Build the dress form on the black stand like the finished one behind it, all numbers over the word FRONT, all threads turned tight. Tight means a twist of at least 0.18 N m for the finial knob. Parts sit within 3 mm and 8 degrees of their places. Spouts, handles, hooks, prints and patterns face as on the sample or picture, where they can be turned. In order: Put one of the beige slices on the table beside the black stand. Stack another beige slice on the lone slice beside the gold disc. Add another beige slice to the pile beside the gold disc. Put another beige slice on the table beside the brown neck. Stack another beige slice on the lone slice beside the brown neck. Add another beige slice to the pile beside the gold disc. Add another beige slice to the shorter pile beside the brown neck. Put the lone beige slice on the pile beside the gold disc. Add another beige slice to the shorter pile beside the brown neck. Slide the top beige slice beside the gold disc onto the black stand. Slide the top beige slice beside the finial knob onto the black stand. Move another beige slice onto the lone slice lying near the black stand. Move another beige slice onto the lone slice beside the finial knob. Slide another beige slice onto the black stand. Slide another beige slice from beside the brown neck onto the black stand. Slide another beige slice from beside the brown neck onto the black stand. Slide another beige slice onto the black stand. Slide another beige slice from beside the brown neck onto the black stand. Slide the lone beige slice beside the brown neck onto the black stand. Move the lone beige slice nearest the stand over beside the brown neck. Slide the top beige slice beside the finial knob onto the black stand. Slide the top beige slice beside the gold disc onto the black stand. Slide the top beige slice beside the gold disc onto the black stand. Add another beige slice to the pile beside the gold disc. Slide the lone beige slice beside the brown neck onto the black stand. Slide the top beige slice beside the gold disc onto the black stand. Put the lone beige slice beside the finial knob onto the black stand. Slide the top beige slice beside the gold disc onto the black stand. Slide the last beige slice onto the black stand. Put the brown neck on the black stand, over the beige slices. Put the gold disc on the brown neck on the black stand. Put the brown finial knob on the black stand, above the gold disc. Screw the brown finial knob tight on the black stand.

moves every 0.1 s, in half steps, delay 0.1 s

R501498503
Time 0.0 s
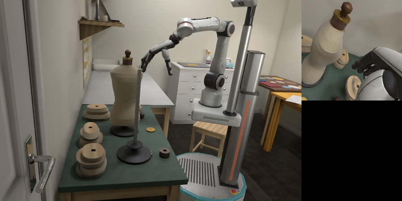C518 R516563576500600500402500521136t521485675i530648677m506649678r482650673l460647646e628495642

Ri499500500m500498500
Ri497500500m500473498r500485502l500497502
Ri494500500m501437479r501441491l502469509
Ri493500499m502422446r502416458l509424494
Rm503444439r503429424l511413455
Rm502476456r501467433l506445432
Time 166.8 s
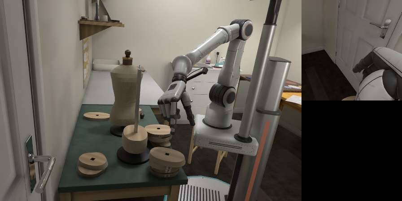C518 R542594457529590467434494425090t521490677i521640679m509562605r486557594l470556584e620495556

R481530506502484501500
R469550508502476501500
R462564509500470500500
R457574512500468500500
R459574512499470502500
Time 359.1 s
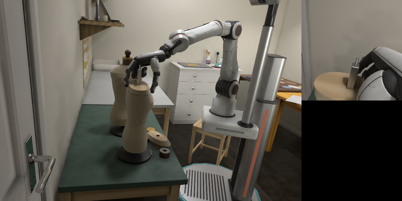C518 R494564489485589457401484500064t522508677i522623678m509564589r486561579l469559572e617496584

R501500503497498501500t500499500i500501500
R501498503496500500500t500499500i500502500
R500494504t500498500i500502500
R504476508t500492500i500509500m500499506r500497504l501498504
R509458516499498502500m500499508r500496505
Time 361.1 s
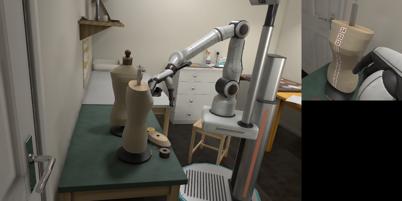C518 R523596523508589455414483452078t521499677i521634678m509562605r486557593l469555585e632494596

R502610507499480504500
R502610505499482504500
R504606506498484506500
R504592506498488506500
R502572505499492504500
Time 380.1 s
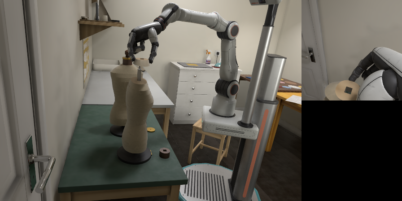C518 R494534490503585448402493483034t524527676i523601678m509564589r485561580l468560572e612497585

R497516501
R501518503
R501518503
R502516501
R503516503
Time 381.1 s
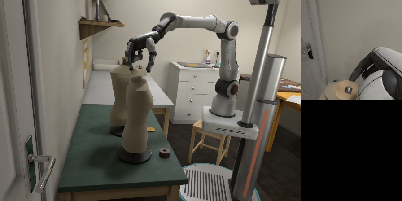C518 R492546489503586449402493484034t525527677i523601678m509564589r485561580l468560572e612497584

R503522503
R504508501
hold
hold
Rt502531493i503469491
R501500503498500499500t500511499i500489498
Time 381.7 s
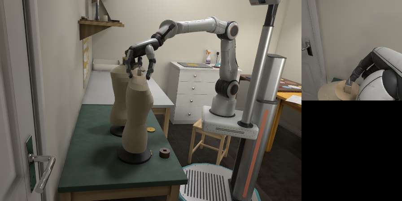C518 R492552490502586449402493484034t526527677i523601678m509564589r485561580l468560572e612497584

R501500503496500500500t500499500i500501500
Rt500499500
R503496503496500499500t501499499i501502500
R503492503t500499500i500502500
R501476509t500496500i500505500m500499502r500499502l500499502
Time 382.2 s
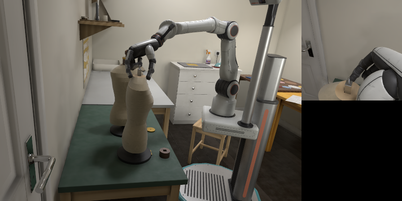C518 R492552490503584446401493484039t526524676i523604678m509564589r485561580l468560572e612497585

R507458515500502500500t497492500i499511500m500499508r500500505l500500504
R530450535501514498500i499510500m500499508r500498505l501498505
R556452549503526497500t497496500i499507500m500500509r501495506l502497508
R577470552507534494500t498499500i499502500m500499508r501497506l501498505
R584496544509536493500m500499507r500498505l500500504
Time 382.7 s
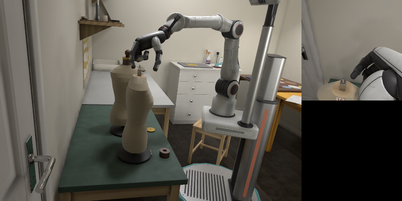C518 R498543496499584446400495494051t523517676i522615678m509563598r486558586l469557578e621495589

R582522533509538493500t499501500r500500503l500500502
R574540524507538492500m500500502r500500503l500500502
R562566512507538492500r500500503
R552586503508536490500l501499501
R543600495505536491500r500501502l501499501
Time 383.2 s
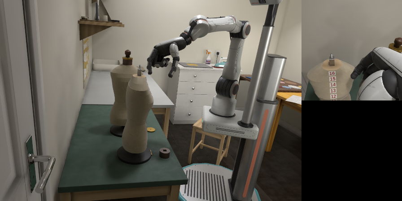C518 R518553504485588455405500532050t522517677i521615678m509562605r486556593l469557583e635495599

R536606490505538491500
R530610483507536494500l500499501
R526612478506536496500
R520612475503536497500
R516612474503534497500
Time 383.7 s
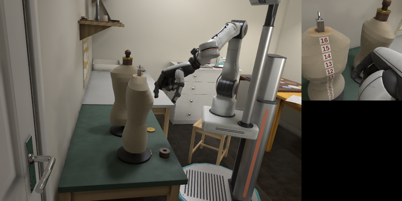C518 R525578501476590464420503560050t522517677i521615678m509562605r486557594l469555584e628495590

R514608475505532498500
R514608475504534500500
R514608475502534501500
R515608476502532501500
R517608477501530503500
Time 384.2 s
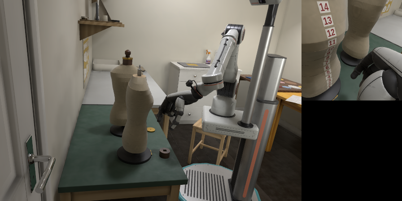C518 R529611494465591478446500584050t522517677i521615678m509562605r486557594l469555585e615501565

R515606478503528503500
R510588485502522501500
R505566491500514500500
R503544497
R503528499
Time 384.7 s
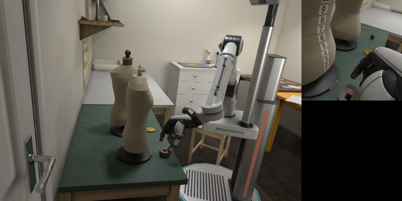C518 R531635490459590488466497594050t522517677i521615678m509562605r486557594l469555585e608515544

R502510501
R501502503
hold
hold
hold
hold
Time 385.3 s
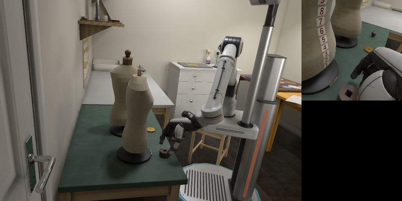C518 R531637490460591487465498594050t522517677i521615678m509562605r486557594l469555585e607517542

R499498502
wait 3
R501512503t500506500i500495500
R503526503t500512500i500489500
R503532503t500512500i500488500
R501526503t500511500i500488500
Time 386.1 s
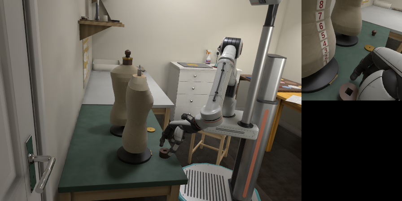C518 R531641490460591487465498594038t522525677i521608678m509562605r486557594l469555585e606518541

R501518503t500509500i500487500
R501510503t500509500i500487500
Rt500505499i501492498r500500499
Rt501520495i503478493m500500496r500500496l501501497
Rt502535489i505464487l501501496
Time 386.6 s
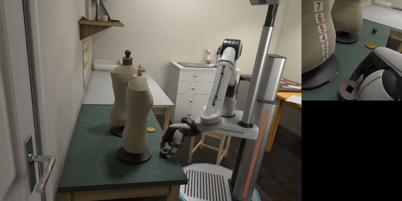C518 R531645490459590487465498594028t522531677i521600679m509562605r486557594l469555585e606520539

Rt503540487i506462486m500500495r500500496
R499496502t503542487i506460486m500500495r500500496l501501496
R499480502r500500496
R499458502t503540487m500500496r500500496l501501497
R500428500501490498500t503541487m500500496r499501496l500501497
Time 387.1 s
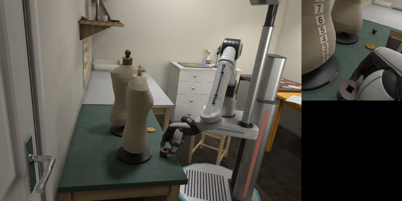C518 R531642490460591487465498594027t522532677i521598678m509562597r486557587l470557578e606519540

R499406497500480496500
R497394497500472494500m500500496r500501496l500501497
R497396497500468494500m500500496r500501496l500501497
R497396497500466494500
R497398497500466496500m500501497r499502498l500501498
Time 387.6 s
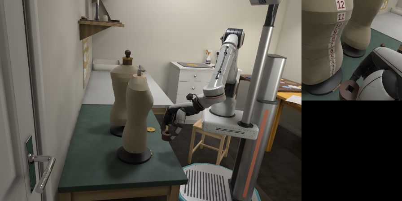C518 R531617489468592479444500583027t522532677i521598678m509562591r486558581l469559574e612507555

R497398497500466496500
R499398497500466496500
R499398497499464497500m500501500r500502499
R499402497499464497500
R494404498499466497500
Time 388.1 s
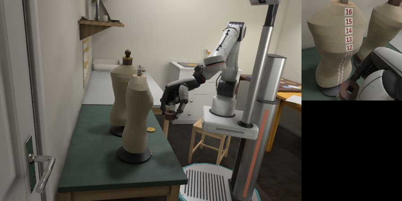C518 R531590487481594470420503560027t522532677i521598678m509564589r486561580l469559572e620498574

R489404496498466499500
R482408496498464499500
R478410496498464499500
R472414496498464499500
R467414496497464501500
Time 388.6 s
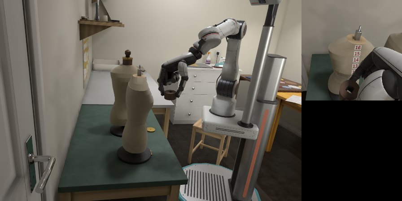C518 R528568485493594466406505534027t522532677i521598678m509564589r486561579l469559572e624495585

R463418497496466500500
R458418497495464502500t502541487
R454422498495464502500
R449426500494464504500
R445432505494466504500
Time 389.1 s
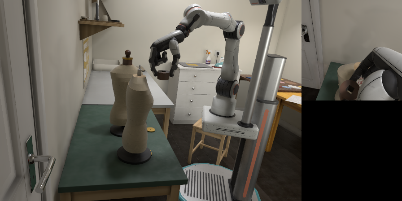C518 R517544483506593463400505497027t521533677i521598678m509564589r486561579l469559572e621496585

R438438511494466504500
R430444521494464504500
R426458528494466504500
R434480529492472504500
R448502525493480502500
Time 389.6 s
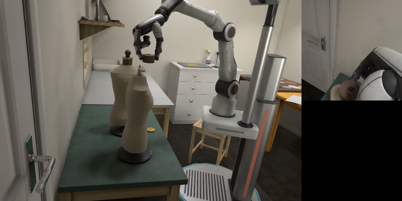C518 R501530487514592463405502468027t521533677i521598678m509564589r486561579l469559572e607500580

R473516515496490500500
R493520506
R504514501
hold
hold
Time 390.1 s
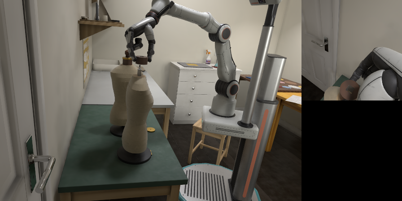C518 R494533490517591461409500459027t521533677i521598678m509564589r486561579l469559572e600502579

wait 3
R504498501
hold
hold
R503496503
hold
R501498503
R496500499501500498500
R491504496501500496500
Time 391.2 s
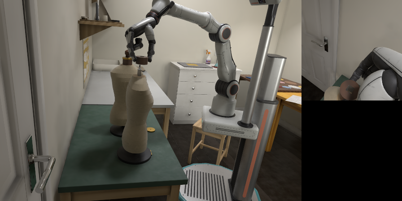C518 R494533490517591461409500459027t521533677i521598678m509564589r486561579l469559572e601502579

R493512497
R498516499
R502518501
R503518503
R503518503
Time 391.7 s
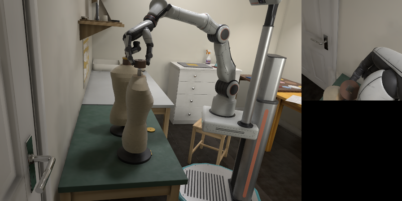C518 R493537489519591462409502459027t521533677i521598678m509564589r486561579l469559572e598503578

R503516503
R504526501
R501536503
R501530503
R503514503
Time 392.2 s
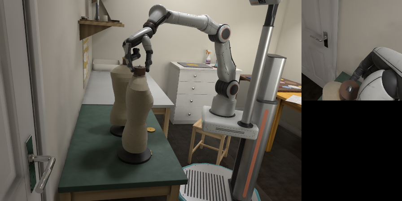C518 R493545489519590462409502459027t521533677i521598678m509564589r486561579l469559572e600502579

hold
R504502501
hold
hold
Rt501534490i506466489
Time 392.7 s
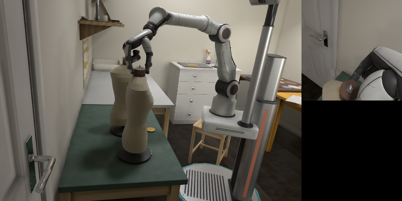C518 R493546489519591462409501459027t521533677i521598678m509564589r486561579l469559572e600502579

Rt501530492i505471493m500500501
Rt500507501i502497502m500499505r500499502l500500501
Rt500481503i499525503m500497510l501499502
Rt498459500i499541499m499500510r500499507l501497507
Rt499461499i499542497m499500509r500497511l501497509
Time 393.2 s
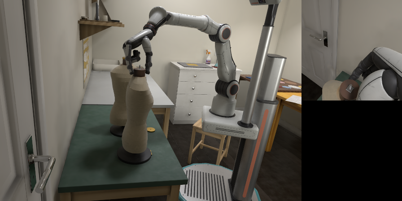C518 R493546489519591462409502459041t520525679i522612681m509562596r486560581l469559574e600502579

R501496503t502474497i500526495m500500507r500499507l500498505
Rt502486497m500499505r499501505l500500502
Rt502492498i500505499r500500503l501500502
Rr500498504l501499504
Rt500501500i500498501
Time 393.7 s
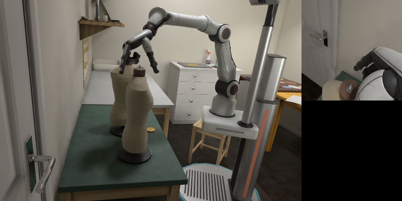C518 R493546489519591462409502459098t521485676i521648676m509562605r486559592l469556582e600502579

R502482505t500507501i500487502r500499501
R500458513t500512501i500482502
R499466532502508501500t500514501
R500506551508522501500t500512500i500490500
R504542563513530500500t500512500i500489500
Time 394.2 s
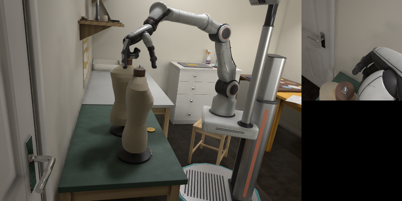C518 R492541492518591462408502461078t522497677i521631678m509562605r486557594l470555584e601501580

R507558567513532499500t500511500i500489500
R510570566515532499500t500512500i500489500
R512576564515532501500t500511500i500489495
R522580555515532501500t500509499i500489489
R533584542515530501500t500509494i501491487
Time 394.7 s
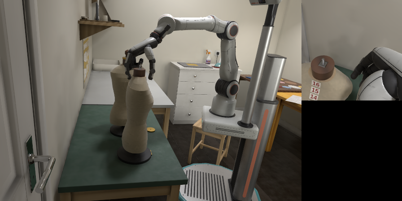C518 R493557509508595468401505490052t522515677i521614677m509562605r486557594l470555584e612497586

R540590525515526499500t500509487i500496491
R543592512513522499500t501509484i501497494
R539596504511520500500t501509499i500494501m500500498r500500498l501501499
R533598502509518499500t501505501i502488493m500500501r500501500l501500500
R526600504510516497500t501505493i501495493m500500501r500500501
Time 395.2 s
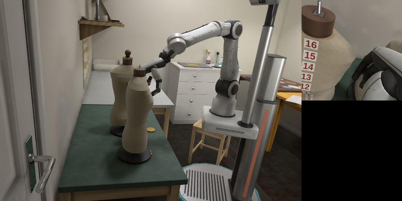C518 R503584516501598478401505516030t523531666i522601664m509562604r486557593l470556584e619496587

R523602502508514496500t500498492i500504497m500500501r500500501l500500501
R518602503505514498500t499496494
R516600504505514498500t499496499i499505502
R516600504505514498500
R518600503504514500500
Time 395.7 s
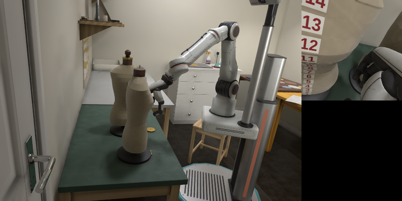C518 R508612517501599484405506530031t523530658i523603660m509562606r486557594l470555585e612498580

R516586502504512500500
R512564502504508500500
R507536503502506501500
hold
hold
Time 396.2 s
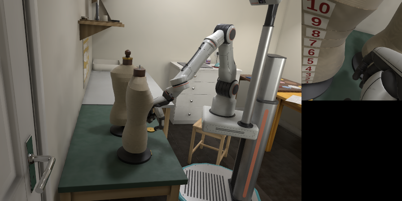C518 R510630517500599487408505538031t523530658i523603660m509562606r486557594l470555585e605502572

hold
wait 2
R500498500
hold
R499500502
hold
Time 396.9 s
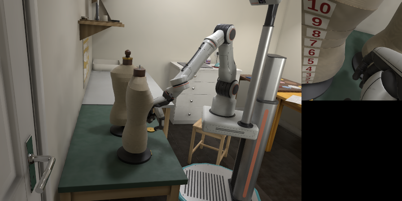C518 R510630517500599487408505538031t523530658i523603660m509562606r486557594l470555585e605502572

hold
R502496501
R502488501e500492500
R502476501e500480500
R501464503e498466499
R501454503e500458500
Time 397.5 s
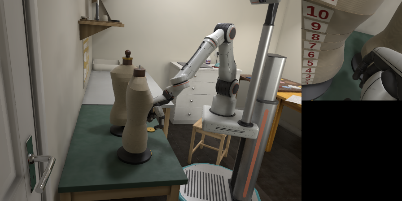C518 R510628517500599487408505538031t523530658i523603660m509562606r486557594l470555585e605500572

R501444503e503454503
R502448501e502456501
R502454501e500458500
R502462501e497460497
R501456503e498458499
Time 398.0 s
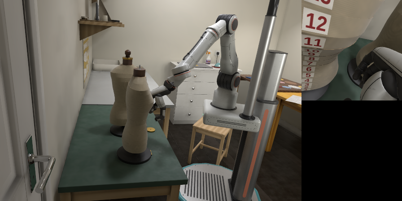C518 R510616517500599487408505538031t523530658i523603660m509562606r486557594l470555585e605488573

R501456503e498458499
R501456503e498458499
R502458501e499458497
R502456501e499458497
R501456503e498458499
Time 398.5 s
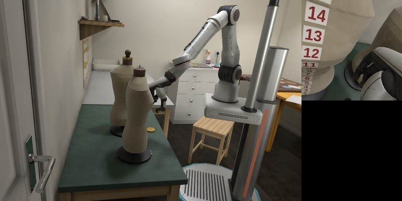C518 R510603517500599487408505538031t523530658i523603660m509562606r486557594l470555585e605477573

R501460503e497460497
R501472503e494464493
R502486501
hold
hold
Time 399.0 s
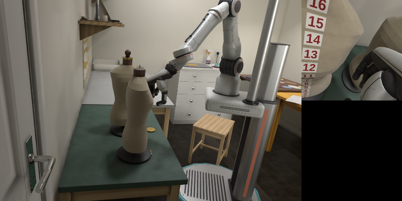C518 R510595517500599487408505538031t523530658i523603660m509562606r486557594l470555585e604467572

hold
hold
R504512517502504501500
R510530531504508500500
R516550549504512500500
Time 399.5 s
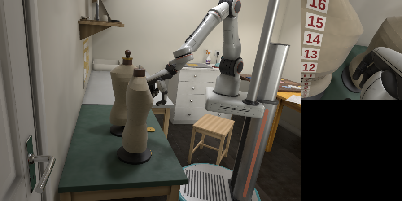C518 R510596518500599487408505539031t523530658i523603660m509562606r486557594l470555585e604467572

R518558560504514500500
R522564568506516500500
R520564565508518501500
R521564563509518499500
R519564565507516498500
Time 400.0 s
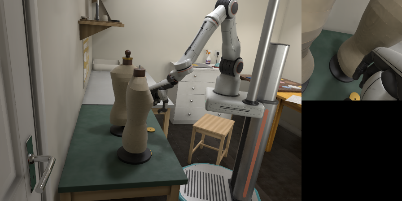C518 R515612534499600493414503551031t523530658i523603660m509562606r486557594l470555585e600470569

R510566566506516500500
R500566564506514500500
R488570560506514500500
R482570555506514500500
R485564541506510500500
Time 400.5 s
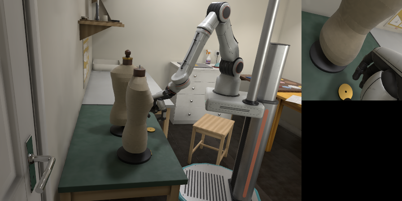C518 R516631551500600498422501563031t523530658i523603660m509562606r486557594l470555585e588477565

R490554526504506501500
R495540513
R499526504
R500510500
hold
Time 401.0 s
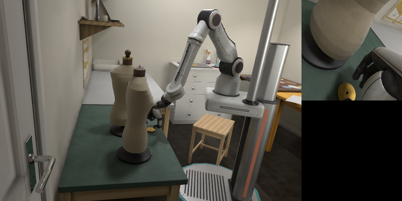C518 R513644557500600501426499567031t523530658i523603660m509562606r486557594l470555585e578486562

hold
R502510501
R502522501
R502522501
R502516501
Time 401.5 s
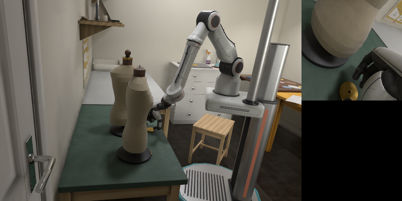C518 R513647557499600501426499567031t523530658i523603660m509562606r486557594l470555585e576489560

R501510503
R501508503
R502504501
hold
hold
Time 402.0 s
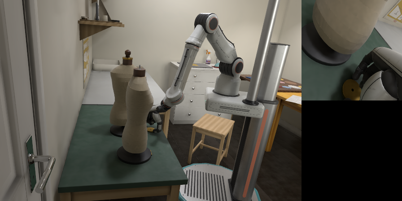C518 R513651557499600501426499567031t523530658i523603660m509562606r486557594l470555585e575491559

hold
R501498503500502500500t501506497i501495497
Rt502511497i502490497
R502496501t500504499i500497500m500500499r500500499l500500499
Rm500500497r500500497l500500498
Ri500498500m500500496r500500496l500501497
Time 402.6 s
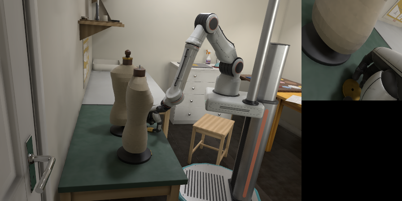C518 R513650557499600501426499568027t524533657i523600659m509562605r486557594l470556585e575491559

R501498503m500500496l501501497
Rt500502499i500498499r500501498
Rr500501498
R502496501t500503499m500500499l500500499
Ri500497499m500500498
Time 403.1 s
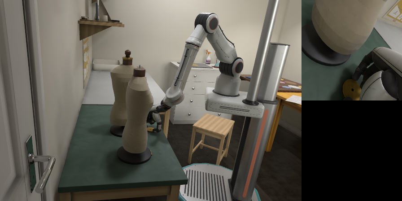C518 R513650557499600501426499568027t523533657i523600659m509562601r486558589l470557581e575491559

Rt500504498i500496498r500500498l500500499
R502496501500498500500i501495498m500500498l500500498
Rt501505498r499501498
Rt501506498i501494498m500500498
Rt501507498r500501498l501500499
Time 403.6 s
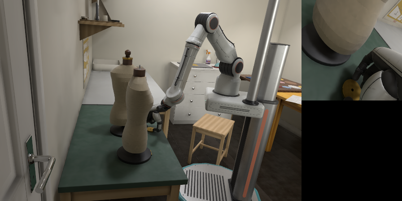C518 R513650557500600501426499567027t523533656i523600659m509562598r486558587l469557579e575490559

Rt500508498i501493497m500500498l501501499
R501496503i501492497
R501484503t500509498m500501498r500501498l500501499
R503464499i501491497l500500499
R506432489t501510497i502490497l500500498
R510404478502496501500
